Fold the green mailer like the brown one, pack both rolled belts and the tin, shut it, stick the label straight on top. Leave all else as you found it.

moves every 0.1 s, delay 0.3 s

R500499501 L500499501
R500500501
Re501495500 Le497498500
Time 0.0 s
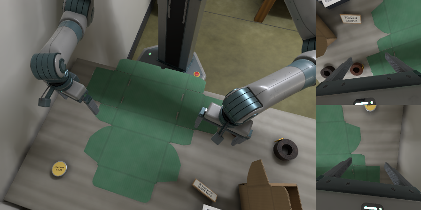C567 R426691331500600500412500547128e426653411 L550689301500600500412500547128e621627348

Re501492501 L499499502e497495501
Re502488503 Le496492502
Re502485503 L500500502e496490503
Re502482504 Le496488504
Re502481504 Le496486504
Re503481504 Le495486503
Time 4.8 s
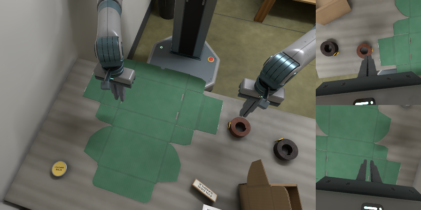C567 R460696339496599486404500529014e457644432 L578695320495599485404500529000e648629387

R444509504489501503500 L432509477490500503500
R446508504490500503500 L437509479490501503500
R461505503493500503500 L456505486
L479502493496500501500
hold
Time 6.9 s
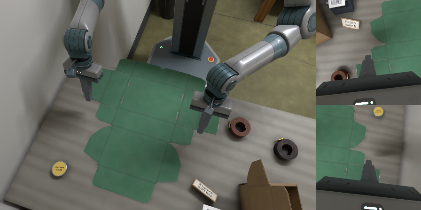C567 R430701341490594467405500530000e443648448 L540701307490594467404500530000e614637381

R500499501
hold
hold
hold
hold
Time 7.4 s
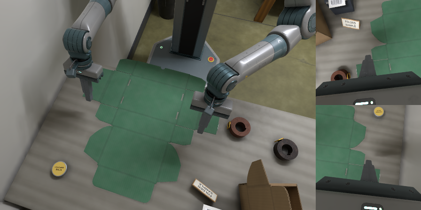C567 R430701341490594467405500530000e453651446 L540701307490594467404500530000e614637381

R501519499 L501519500
R501538498 L501538500e489505504
R501548498 L501549500
R501542499 L501543500500500500500
R501531501 L501531501
R502521504 L501520504
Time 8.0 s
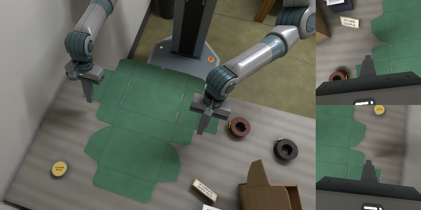C567 R430707341490594468405500530000e454652446 L540707307490594467404500530000e613638382

R506510507 L503510510
R511504512 L506504516
R516503520 L511503525
R520503528 L516503531
R522503533 L520503534
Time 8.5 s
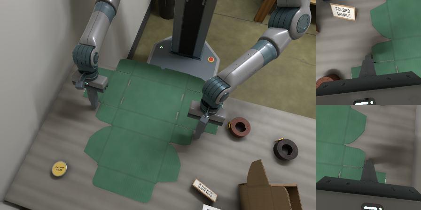C567 R430720340490594467405500530000e456652446 L540720307490594467404500530000e610640385

R522503534 L521503534
R519503529 L518503530
R514502522 L514502522
R505497513 L509495511
R498492504504499498500 L503487504
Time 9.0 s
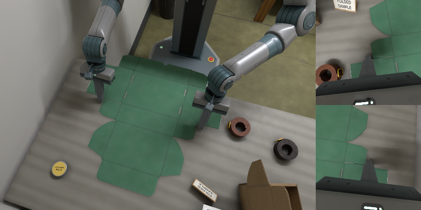C567 R437720350489593466405500530000e460658457 L545720317489593465405500530000e620644392

R493490496511500496500 L492473504e498493489
R491491489518500494500 L480466511
R493495487524500492500 L466473523
R494497488525500492500 L455486533500500500530
R497497493518500494500 L449496540
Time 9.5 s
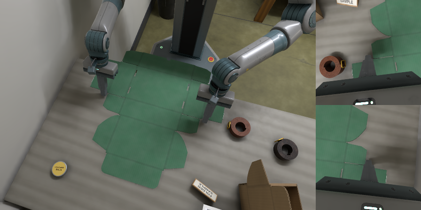C567 R439718355491595470404500530000e460658459 L548716323490594467404500530000e625644393

L448499543500500500540
L448500542500500500533
L450502541500500500531e459510511
L462514531e467508510
R500499500 L476526519
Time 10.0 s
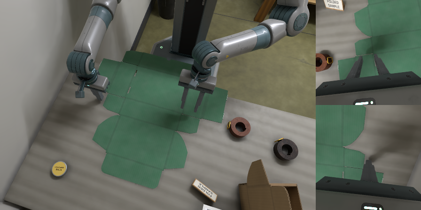C567 R436718350500600499405500530000e455646434 L529710335490594467404500530052e613648395

L490528509
L497521504
L501514501
L501511501
hold
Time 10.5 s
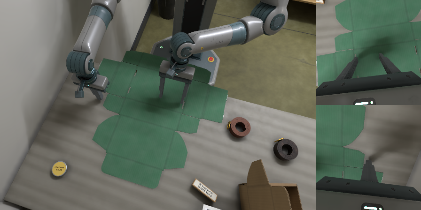C567 R436717350500600499405500530000e455645434 L514717348491594467404501529083e600652400

hold
hold
hold
hold
hold
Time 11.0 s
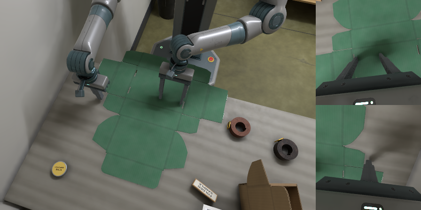C567 R437717350500600499405500530000e455645434 L514719348490594466404500530083e600652401

L501509501
hold
hold
R500499499
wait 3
R501504500
R501509500
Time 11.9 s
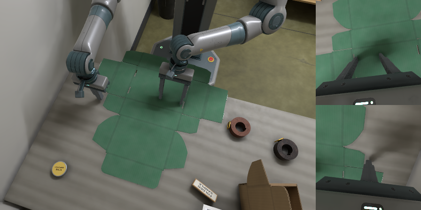C567 R436717350500600499405500530000e455645433 L514719348490594467404500530083e600652401

R501513500501499500500
R502512499
R507508497
R511502496
R512496496 L501509501
R510488497
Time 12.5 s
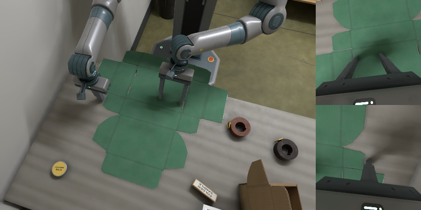C567 R437721350500600500404500529000e456645432 L514719348490594467404500530083e600652401

R511476497
R516468496
R525464493
R535467490
R546477487
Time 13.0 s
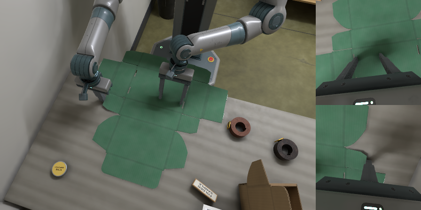C567 R439716349499600500404499529000e457645432 L514719348490594467404500529083e600652401

R553490485
R556504484
R549509485
R543519487
R536528490
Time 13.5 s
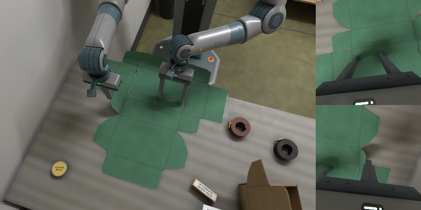C567 R453705345499600500404499529000e463644428 L514719348490594467404500529083e600652401

R527534493
R517534495
R508524498
R503512499
hold
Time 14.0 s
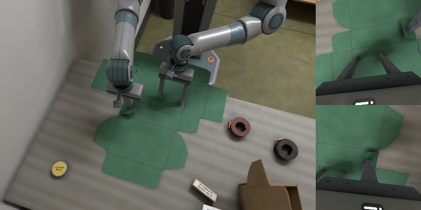C567 R471714339500600500404500529000e475643424 L514719348490594467404500529083e599652401

hold
hold
R499482501498500500500
R495457502496500501500
R490441506490500503500
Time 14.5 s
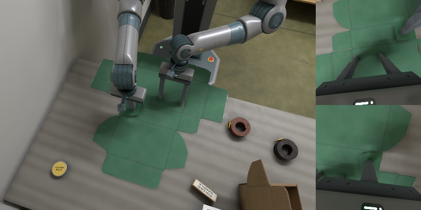C567 R472718339500600500404500529000e476642423 L514719348490594466404500529083e599652401

R487441512485500504500
R486454524484500505500
R486469542486500504500
R486486559490500504500
R486499571493500502500
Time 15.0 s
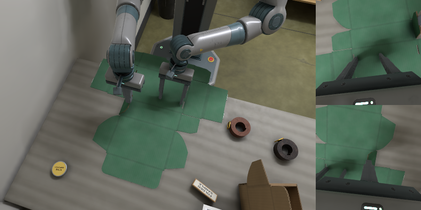C567 R470700341496599487404500529000e474648431 L514719348490594467404500529083e599652401

R487507574
R486513575
R485517575502500500500
R485521574503500500500
R485523573504500499500
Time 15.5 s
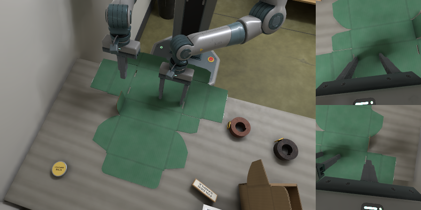C567 R464696367493596474404501529000e470661461 L514719348490594467404500529083e599652401

R485525572504500499500
R486529565504500499500
R489538547
R494543527502500500500
R498539511
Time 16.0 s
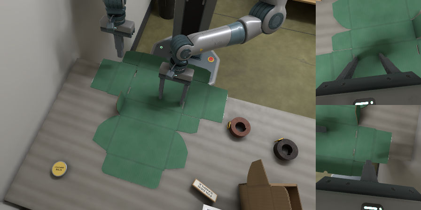C567 R457706399494597478404500529000e466664492 L514719348490594467404500529083e599652401

R503528502
R509515498
R512503497
R510493497
R507484498
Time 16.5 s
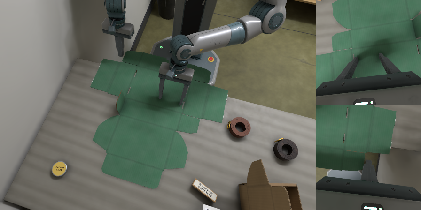C567 R455722409494598480404500529000e466663506 L514719348490594467404500529083e599652401

R508477497500500499500
R511472496
R516466494
R524465492
R533470489
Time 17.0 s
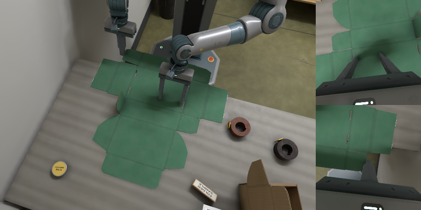C567 R458717408493598480404499529000e468663505 L514719348490594467404500530083e599652401

R540480487
R545491485
R546500485
R544509486
R540517487
